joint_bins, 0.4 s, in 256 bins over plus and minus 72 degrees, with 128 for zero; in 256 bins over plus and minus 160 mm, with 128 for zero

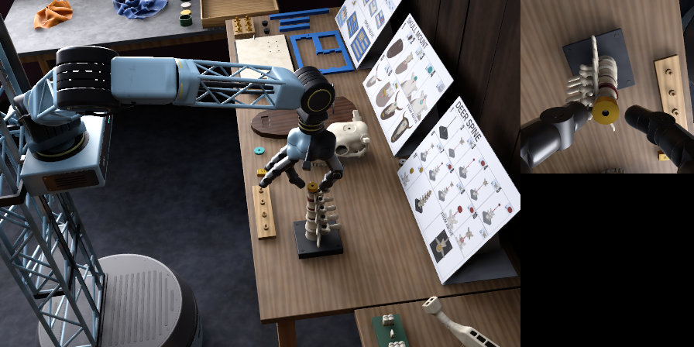R joints 63 53 65 92 130 -70 34, 718 -275 1065, -1 1 -100, -93 36 1, 34, tips 0 -31 175, 30 117 163, 0 27 177, -30 118 163. Torso joints 555. Base. Camera 537 -1292 2041, 4 74 -67, 99 -12 -8

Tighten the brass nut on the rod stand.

128 128 128 128 128 128 127 54 128 129 128 128 129 127 128 128 128 128 129 126 128 128 128 128
